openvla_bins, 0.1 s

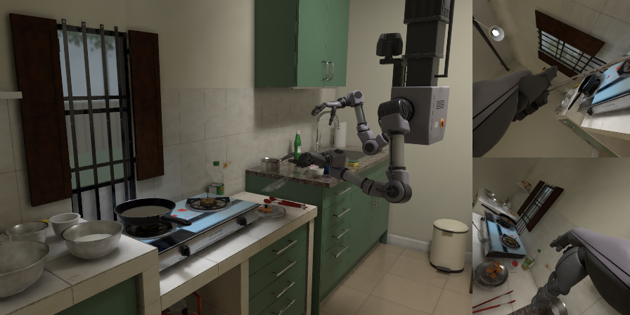R 512 -232 2190, -50 86 11, -85 -46 -27, 96, tips 16 -12 123, 26 105 124, 5 106 125, -16 107 122, -39 99 105. L 278 67 1674, -63 69 -36, 71 70 10, 0, tips 64 -96 79, 22 -45 58, 5 -44 53, -12 -43 49, -29 -44 51. Base. Camera 1469, -1 -98 -19

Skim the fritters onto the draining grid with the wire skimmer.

128 128 128 128 128 128 255 128 128 128 128 128 128 128 128 128 128 128 128 128 128 128 119 140 125 139 122 135 0 128 128 128 128 128 128 128 128 128 128 128 128 128 128 128 128 128 128
